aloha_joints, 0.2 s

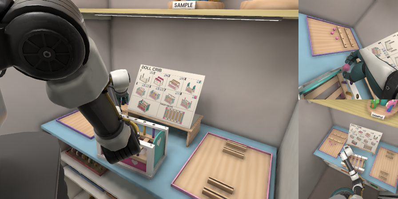R joints 17 21 93 14 -74 11, 527 -371 177, 0 0 -100, 98 -18 0, 29, tips 14 25 124, 24 68 126, 6 69 125, -10 40 62, -22 40 56. Torso joints 440. Base. Camera -291 -217 601, 85 -33 -40, -35 -94 3
[0.298, 0.364, 1.629, 0.238, -1.292, 0.198, 0.30, 0.014, 0.025, 0.124, 0.024, 0.068, 0.126, 0.006, 0.069, 0.125, -0.010, 0.040, 0.062, -0.022, 0.040, 0.056, 0.440, 0.000, 0.000, 0.000]

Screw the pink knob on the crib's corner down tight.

[0.333, 0.499, 1.573, 0.682, -1.282, -0.287, 0.30, 0.015, 0.025, 0.125, 0.024, 0.069, 0.126, 0.006, 0.069, 0.126, -0.010, 0.040, 0.065, -0.022, 0.040, 0.058, 0.440, 0.000, 0.000, 0.000]
